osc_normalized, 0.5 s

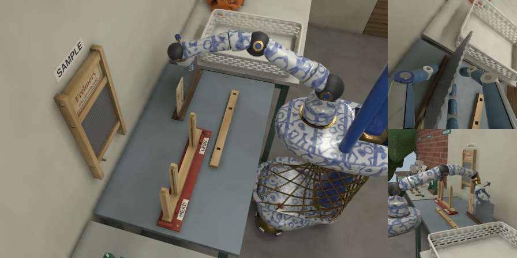R 685 -123 190, 0 -68 -73, -100 0 0, 43, tips 0 -40 147, 21 12 147, -21 12 147. Base. Camera 302 1061 1291, 18 -57 -80, -96 -28 -1

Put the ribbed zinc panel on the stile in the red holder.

[0.007, -0.004, -0.026, 0.000, 0.000, 0.000, 0.38, 0.000, 0.000, 0.000, 0.000, 0.000, 0.000, 0.000, 0.000, 0.000, 0.000, 0.000, 0.000]
